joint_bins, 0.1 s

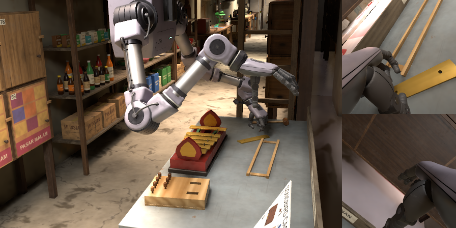R joints 11 27 132 23 -80 11, 522 -326 439, 36 1 -93, 92 14 36, 96, tips 15 -12 123, 26 105 124, 5 106 125, -16 106 122, -40 102 103. L joints 3 39 63 79 -55 -74, 396 514 46, 0 0 -100, -78 62 0, 27, tips 15 -18 108, 23 -75 110, 5 -44 74, -11 -40 66, -27 -38 60. Torso joints 638. Base. Camera 583 -1472 728, -30 91 -29, 95 31 -3

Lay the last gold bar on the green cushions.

128 129 128 128 128 129 255 128 128 128 128 128 128 128 128 128 128 128 128 128 128 128 122 127 135 126 131 132 71 128 128 128 128 128 128 128 128 128 128 128 128 128 128 128 128 128 128 128
